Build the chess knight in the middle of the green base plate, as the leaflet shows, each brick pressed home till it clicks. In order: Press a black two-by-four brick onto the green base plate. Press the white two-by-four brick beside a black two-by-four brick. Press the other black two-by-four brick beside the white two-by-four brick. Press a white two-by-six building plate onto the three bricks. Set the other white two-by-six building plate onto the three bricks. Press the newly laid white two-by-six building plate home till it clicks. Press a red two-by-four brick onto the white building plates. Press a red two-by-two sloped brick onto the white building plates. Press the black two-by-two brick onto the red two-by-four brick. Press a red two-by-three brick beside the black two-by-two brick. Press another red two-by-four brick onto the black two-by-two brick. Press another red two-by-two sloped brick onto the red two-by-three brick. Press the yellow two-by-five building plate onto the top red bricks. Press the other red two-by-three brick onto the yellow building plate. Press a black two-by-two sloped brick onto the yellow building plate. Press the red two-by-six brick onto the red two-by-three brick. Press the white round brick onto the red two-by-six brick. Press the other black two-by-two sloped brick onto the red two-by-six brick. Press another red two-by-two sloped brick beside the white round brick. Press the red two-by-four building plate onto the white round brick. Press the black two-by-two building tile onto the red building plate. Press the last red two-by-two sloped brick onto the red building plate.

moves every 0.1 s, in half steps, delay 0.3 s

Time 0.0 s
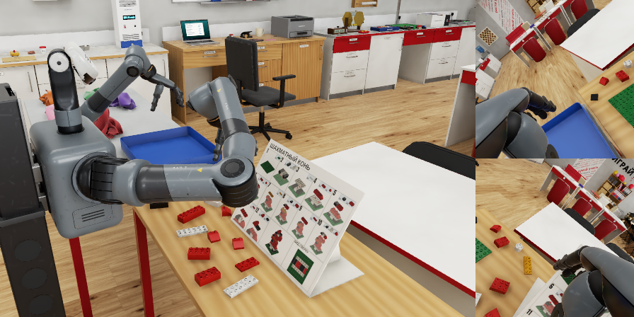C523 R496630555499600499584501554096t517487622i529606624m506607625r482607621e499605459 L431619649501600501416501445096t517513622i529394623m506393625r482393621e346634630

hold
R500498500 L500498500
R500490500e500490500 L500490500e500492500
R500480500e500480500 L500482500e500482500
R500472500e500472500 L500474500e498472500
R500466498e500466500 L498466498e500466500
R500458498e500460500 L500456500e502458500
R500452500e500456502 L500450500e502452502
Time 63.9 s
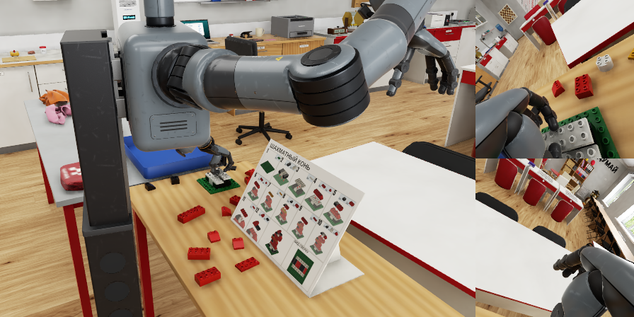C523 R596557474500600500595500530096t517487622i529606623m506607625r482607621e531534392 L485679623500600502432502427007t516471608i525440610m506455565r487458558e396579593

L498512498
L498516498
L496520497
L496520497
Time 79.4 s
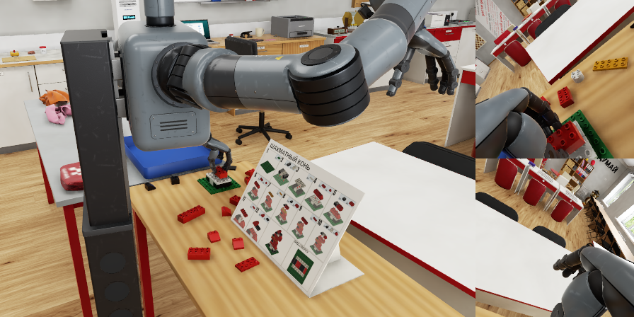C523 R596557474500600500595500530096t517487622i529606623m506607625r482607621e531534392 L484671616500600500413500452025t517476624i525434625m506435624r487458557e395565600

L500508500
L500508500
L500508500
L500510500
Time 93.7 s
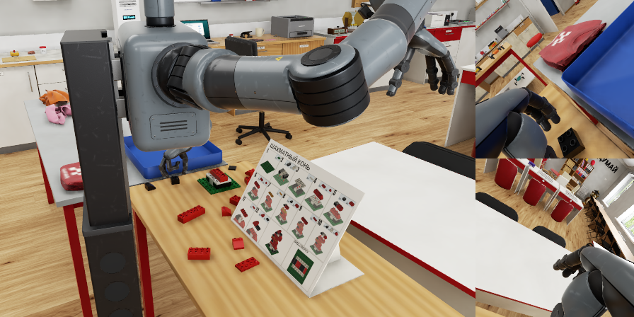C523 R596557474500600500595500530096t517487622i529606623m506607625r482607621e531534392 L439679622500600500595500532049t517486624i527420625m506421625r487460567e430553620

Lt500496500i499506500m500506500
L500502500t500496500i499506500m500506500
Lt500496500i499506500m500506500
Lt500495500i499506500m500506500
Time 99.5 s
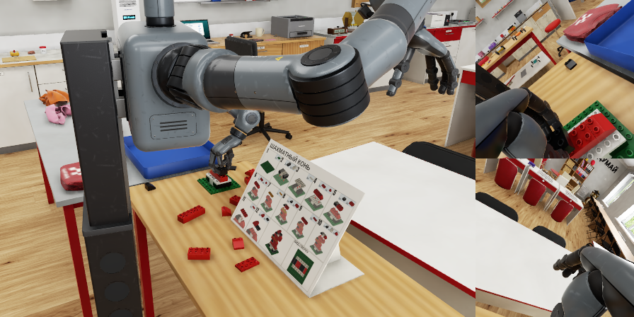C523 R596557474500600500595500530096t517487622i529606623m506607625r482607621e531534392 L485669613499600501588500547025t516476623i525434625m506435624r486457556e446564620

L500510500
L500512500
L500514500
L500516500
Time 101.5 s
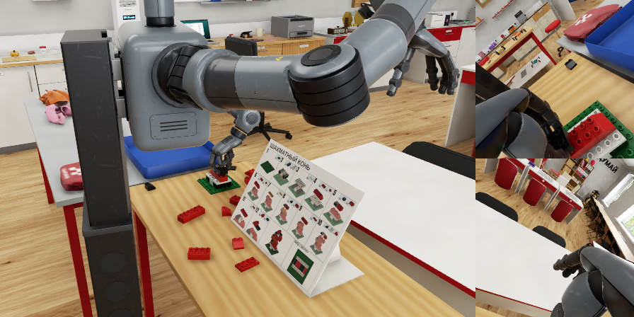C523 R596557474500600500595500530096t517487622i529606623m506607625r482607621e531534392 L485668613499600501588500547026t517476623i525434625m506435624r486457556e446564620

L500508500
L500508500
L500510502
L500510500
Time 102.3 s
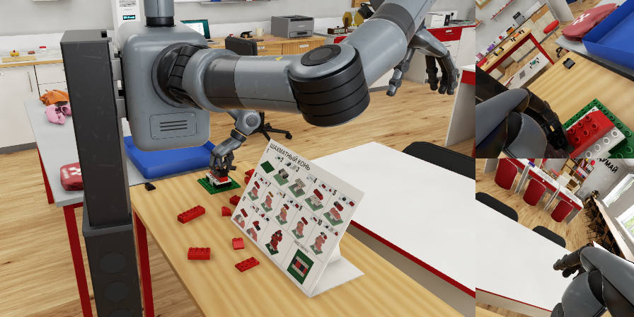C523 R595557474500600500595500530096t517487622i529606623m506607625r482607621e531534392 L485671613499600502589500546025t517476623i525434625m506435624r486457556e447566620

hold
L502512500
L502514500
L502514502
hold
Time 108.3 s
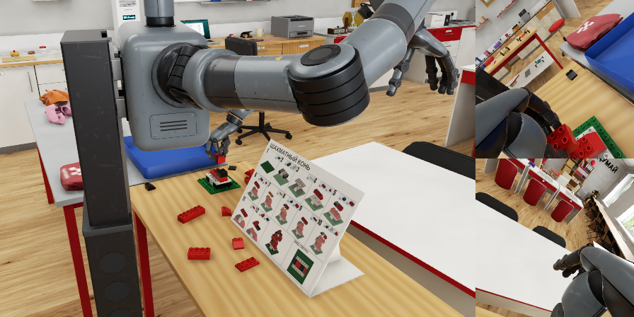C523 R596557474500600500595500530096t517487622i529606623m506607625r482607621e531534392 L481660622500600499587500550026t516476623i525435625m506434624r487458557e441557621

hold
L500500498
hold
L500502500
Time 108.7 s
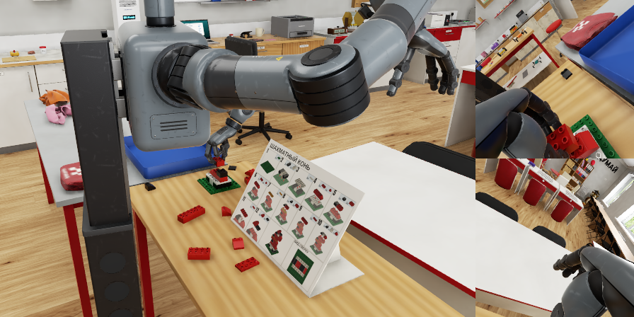C523 R596557474500600500595500530096t517487622i529606623m506607625r482607621e531534392 L480663622500600500587500549026t516476623i525435625m506434624r487458557e442558621

L496510499502498500500
L494520499
L494524499502498500500
L498520500
L500518498
L502514498
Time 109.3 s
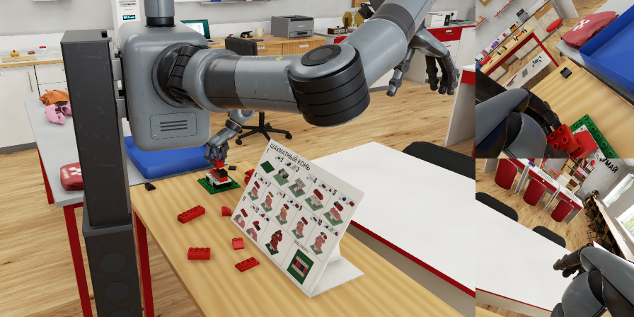C523 R596557474500600500595500530096t517487622i529606623m506607625r482607621e531534392 L480666622500600501587500550026t516476623i525435625m506434624r487458557e442561621

L500512498
L500510498
L500512500
L502518500
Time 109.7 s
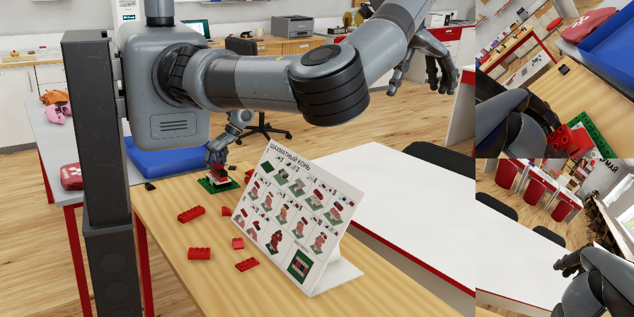C523 R596557474500600500595500530096t517487622i529606623m506607625r482607621e531534392 L480669622500600501586500550026t516476623i525435625m506434624r487458557e443563620

L502520500m500513495r500499499
L502520502
L502518502
hold
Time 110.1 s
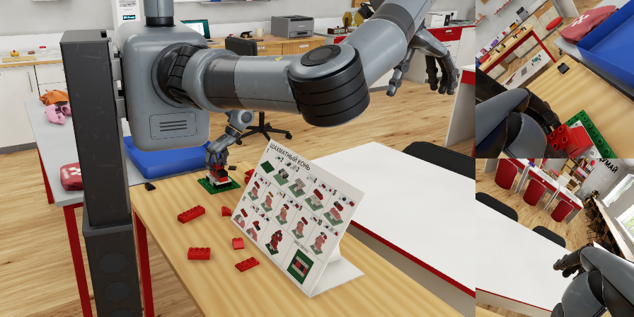C523 R595557474500600500595500530096t517487622i529606623m506607625r482607621e531534392 L480671622500600502586500550025t516476623i525435625m506434624r487458557e444564620

hold
L500510500t502484497i499509498m500507498
L500502500t500499500i500501500m500501500
L500502500t500501500i500499500m500499500
L500500500t500501500i500498500m500498500
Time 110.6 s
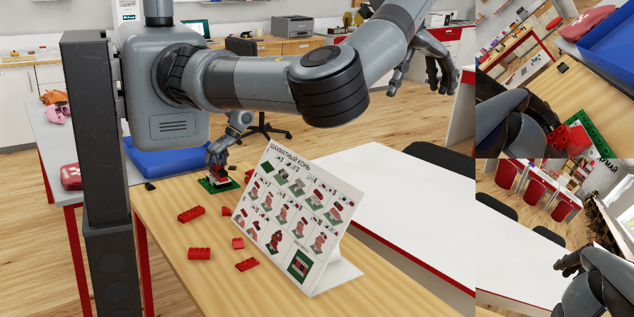C523 R595557474500600500595500530096t517487622i529606623m506607625r482607621e531534392 L480671622500600502586499550026t516477623i525435625m506434624r486457556e444564620

L500488500t500501500i500498500m500498500
L500472500t500502500i500498500m500498500
L501460496t500507500i501491500m500492500r500502504
L502456488500498500500t500511500i501486499m500487500r500503506
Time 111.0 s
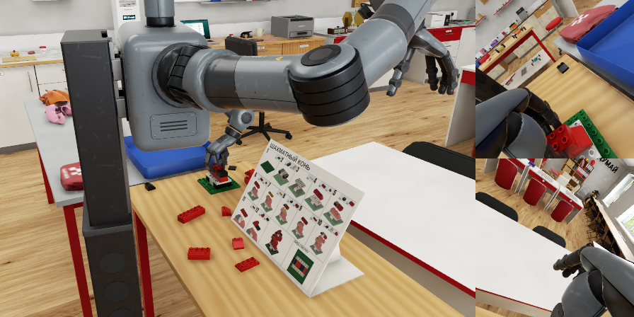C523 R596557474500600500595500530096t517487622i529606623m506607625r482607621e531534392 L480670622500600501587500550031t516479624i525432625m506431624r486457556e443563620

L503458466500492500500t500510500i501487499m500487500r500502507
L505462442500486500500r500501506
L506466414498478500500r500500504
L505472391498472500500r500500503
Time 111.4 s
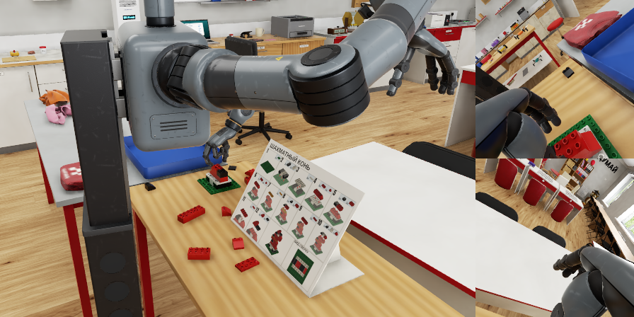C523 R596557474500600500595500530096t517487622i529606623m506607625r482607621e531534392 L480661618500600502585499552053t516488624i527419625m506419624r487460562e441557621

L504484375498470502500
L503494369498468502500t501500500
L501504368498468500500e504516499
L499512368498468500500
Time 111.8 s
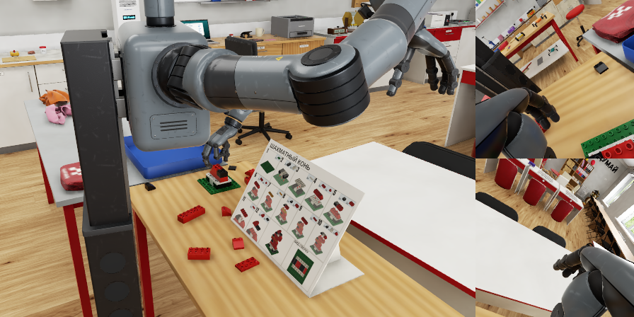C523 R596557474500600500595500530096t517487622i529606623m506607625r482607621e531534392 L481656596500600502574499567058t516491624i527416624m506416624r487460566e438554621

L497520366498466500500
L494526370498466500500
L493530367498466498500
L492530369498466498500
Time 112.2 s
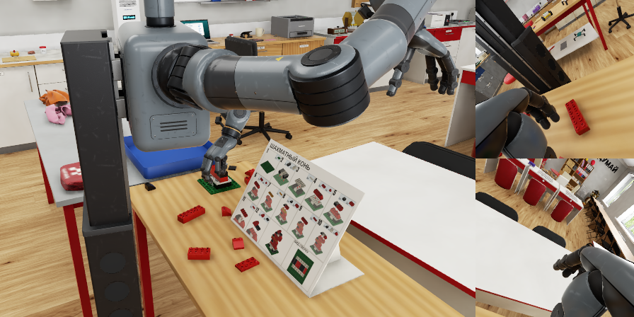C523 R596557474500600500595500530096t517487622i529606623m506607625r482607621e531534392 L481657571499600501558499581058t517491624i527416624m506416624r487460567e439557621

L492532371498466500500
L492532371498466500500
L493532375498468498500
L493530379498468498500
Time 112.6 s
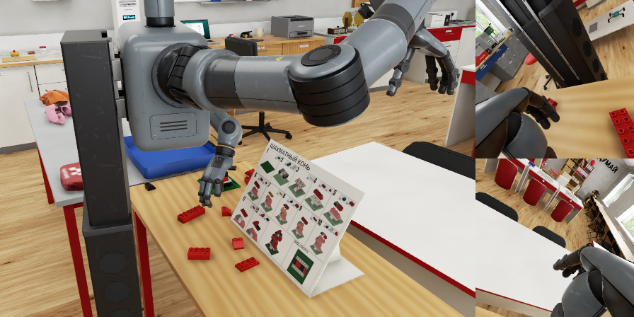C523 R596557474500600500595500530096t517487622i529606623m506607625r482607621e531534392 L479665540499600501533499595058t517491624i527416624m506416624r487460567e442574617

L492528397498472500500
L493524416498476500500
L495522441500484500500
L498518463500490500500
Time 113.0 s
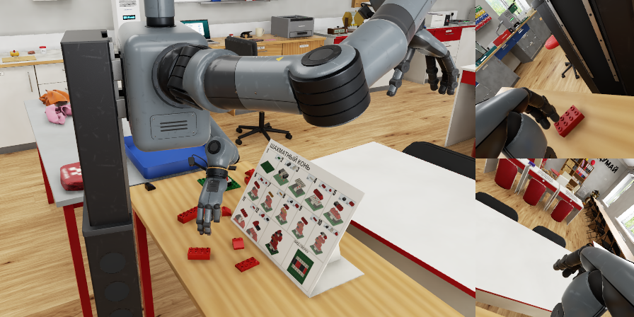C523 R596557474500600500595500530096t517487622i529606623m506607625r482607621e531534392 L478671517500600500512500599058t517491624i527416624m506416624r487460567e444587610

L499510484
hold
L500500500
hold
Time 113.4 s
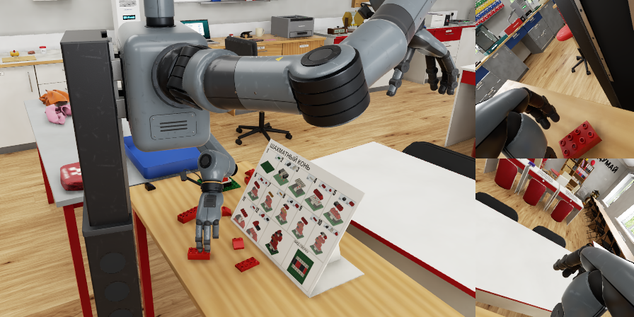C523 R596557474500600500595500530096t517487622i529606623m506607625r482607621e531534392 L477676505500600500502500600058t517491624i527416624m506416624r487460567e443598601

L500502500t500497500i500503500m500503500
L493510503500498500500t500495500i499506500m500505500
L487518504t500495500m500505500
L487530506t500495500i500505500m500505500
L489534504t500496500i500505500m500505500
L494530501t500496500m500505500
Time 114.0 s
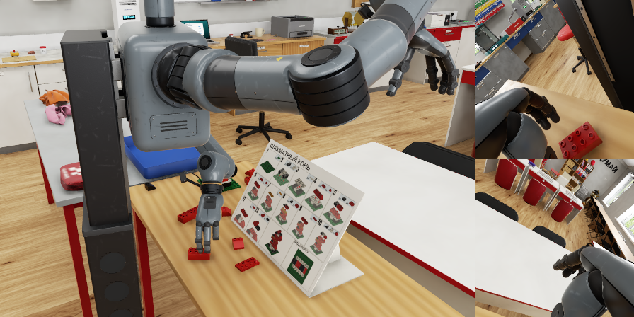C523 R596557474500600500595500530096t517487622i529606623m506607625r482607621e531534392 L477677505500600500501500600051t517488624i527420624m506420624r487460567e442598601

L496520499t500496500i500504500m500505500
L498510500t500496500i500504500m500505500
Lt500496500i500504500m500505500
Lt500496500i500504500m500505500
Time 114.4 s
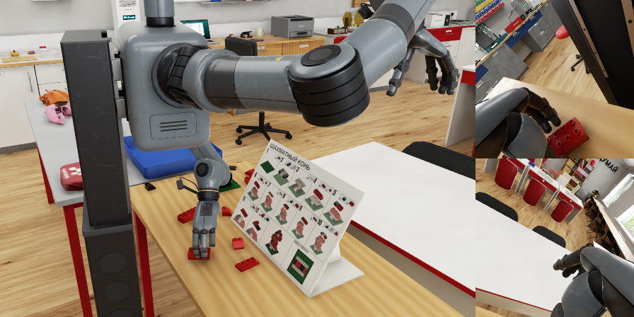C523 R596557474500600500595500530096t517487622i529606623m506607625r482607621e531534392 L475683506500600500501500600042t517484624i526425624m506425624r487460567e441599600

Lt500496500i500504500m500505500
Lt500495500i500504500m500505500
Lt499500500i500504500m500500501
Lt500489498i500504499m500504498r500500499
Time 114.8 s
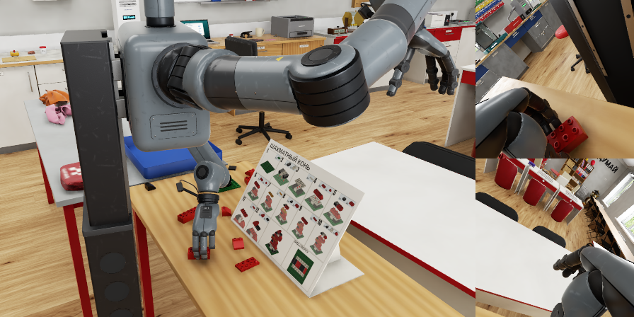C523 R596557474500600500595500530096t517487622i529606623m506607625r482607621e531534392 L475684506500600500501500600031t517478624i526431624m506432624r487460567e441600599

L500498500t502477493i499509497m500510495r500500497
L500488500t504468489i499513496m500514494
L500476502500498500500m500514494r500500497e500488510
L498468514500494500500t503470490i499515496m500516494r500500497e493478521
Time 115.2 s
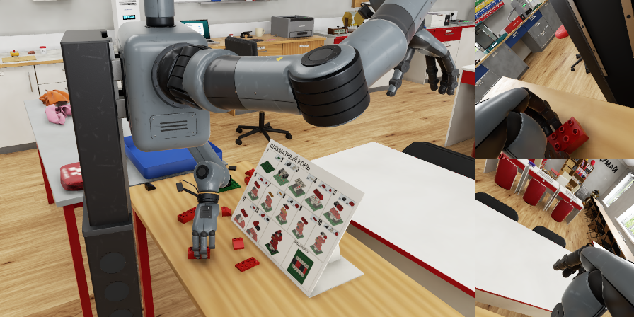C523 R596557474500600500595500530096t517487622i529606623m506607625r482607621e531534392 L475684506500600500501500600028t516477624i525433624m506434625r487460566e441599599

L497464530500488500500r500500497
L498460552500478500500r500500497
L498460575500468500500
L499462597500456500500i499515495r500499497e445402552
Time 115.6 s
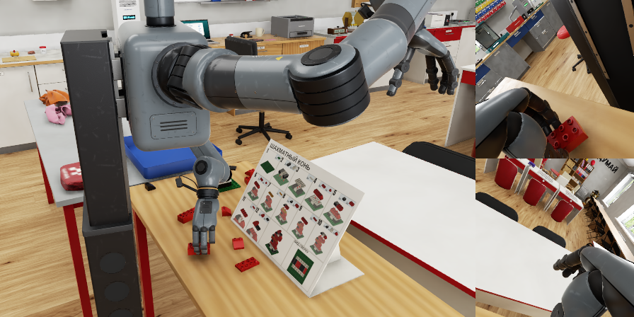C523 R596557474500600500595500530096t517487622i529606623m506607625r482607621e531534392 L474679508500600500498500600026t517475623i525433624m506434624r487460562e439595604

L502462614500448500500e447382550
L507466623500444500500e455378540
L511470623500440500500t504470489r500499499e469378530
L512476617500442500500e487392518
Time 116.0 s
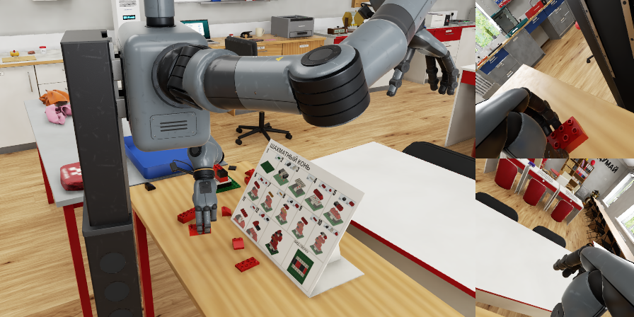C523 R596557474500600500595500530096t517487622i529606623m506607625r482607621e531534392 L474670525500600500471500596026t516475623i525433624m506434624r487459558e428575614

L513482609502444500500e509404518
Re500496502 L515486612502442498500e519414511
L518486616502438498500
L518488616500436500500
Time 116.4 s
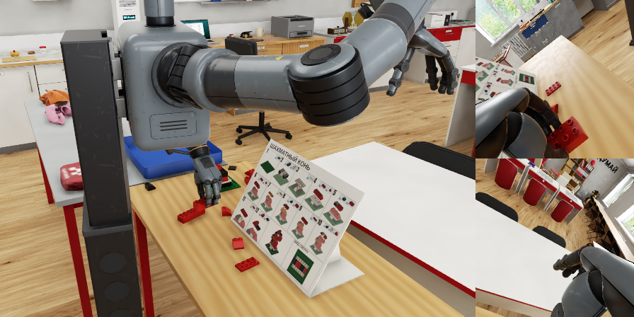C523 R596557474500600500595500530096t517487622i529606623m506607625r482607621e531534392 L476663550499600499434500575025t517475623i525433624m506434624r487458557e425552619

L518488618500432500500
L516488616502432500500
L516492614502432500500
L515494608502432500500
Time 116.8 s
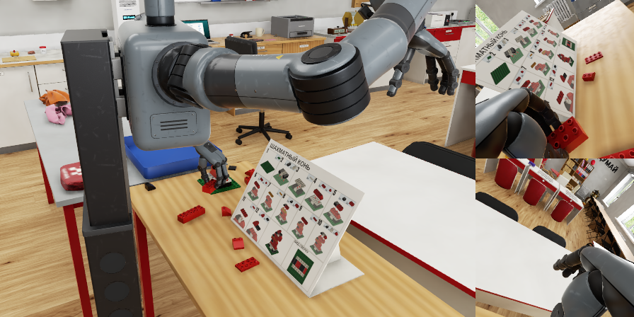C523 R596557474500600500595500530096t517487622i529606623m506607625r482607621e531534392 L480661571500600499410500543025t517475623i525433624m506434624r487458557e426540619

L514496603502432500500
L510500591502440500500
L506504578502448500500
L503510555502462500500
